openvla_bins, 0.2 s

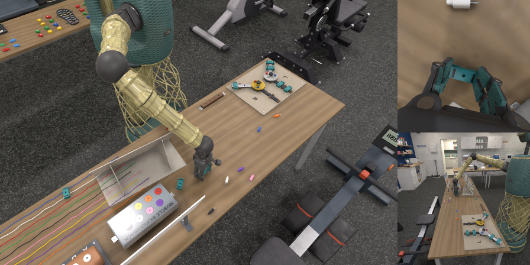R 20 196 1365, 0 61 79, -56 66 -51, 55. Base. Camera 1232, 0 -61 -79

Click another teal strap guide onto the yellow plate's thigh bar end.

133 108 109 128 128 128 103 128 128 128
